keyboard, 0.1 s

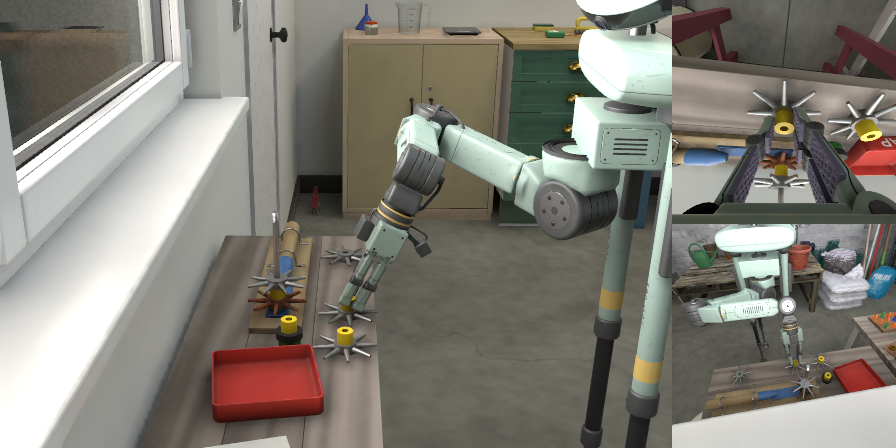R 29 602 1279, -44 90 -4, 10 0 -100, 23. Base. Camera 644, 0 35 94, 100 0 0

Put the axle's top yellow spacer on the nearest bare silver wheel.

> x6
